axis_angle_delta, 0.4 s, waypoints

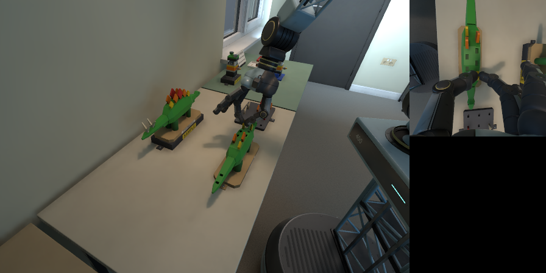R 512 -133 159, 24 24 -94, 91 -39 13, 0, tips 0 -11 174, 30 100 175, 0 11 177, -30 95 176. Base. Camera 586 510 569, 8 -79 -61, -99 -12 2

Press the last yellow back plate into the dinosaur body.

position: 0.0 0.0 -2.2; rotation: -0.13 0.99 0.08 0.6; thumb: 0.0 3.5 -2.5; index: 0.0 0.0 0.0; middle: 0.0 -5.4 -4.4; ring: 0.0 0.0 0.0
